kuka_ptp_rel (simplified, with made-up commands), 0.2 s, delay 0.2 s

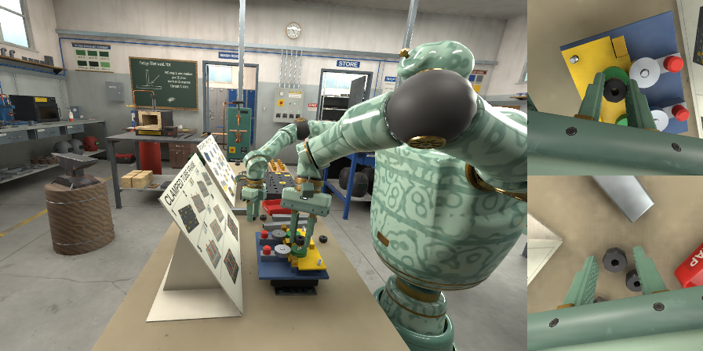R joints 103 37 -117 86 -107 77 -123, 539 -231 860, 0 0 -100, -51 -86 0, 43. L joints 119 21 -116 111 122 -91 172, 443 108 958, 10 19 -98, 86 -51 -1, 26. Torso joints 301. Base. Camera 590 623 1264, -9 -96 -27, -100 8 5

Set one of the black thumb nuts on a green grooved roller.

R: PTP_REL {A1 -0.02, A2 -0.04, A3 -0.01, A4 -0.12, A5 0.06, A6 0.05, A7 -0.13}
L: GRIP(0.0)
